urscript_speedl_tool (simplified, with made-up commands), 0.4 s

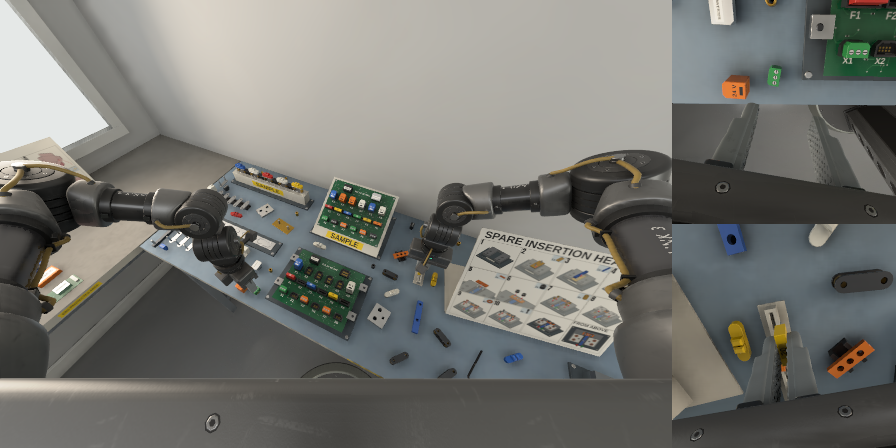R 276 662 335, 3 100 -1, -92 4 38, 8. L -260 621 268, 0 100 -1, 79 0 -61, 45. Base. Head 0 52. Camera 739, 0 79 62, 100 0 0

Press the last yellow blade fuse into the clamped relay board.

right: speedl(in_tool([0.098, 0.163, -0.082, -0.08, -0.01, -0.72]), a=5)
right: rq_move(255)
left: speedl(in_tool([0.001, -0.002, 0.001, 0.00, 0.00, 0.00]), a=5)
left: rq_move(152)
set_base([0.000, 0.000, 0.000])
set_head([0.00, 0.00])
